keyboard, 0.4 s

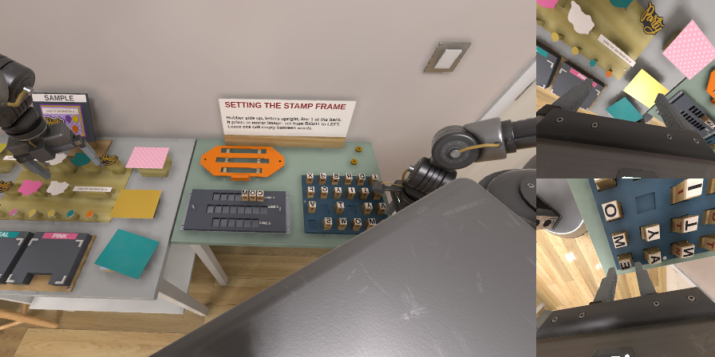R 359 651 307, 0 100 0, 3 0 100, 33. L -517 511 388, 0 100 0, 92 0 39, 110. Base. Head -28 55. Camera 716, 0 82 57, 100 0 0

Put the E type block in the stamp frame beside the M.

R> f19
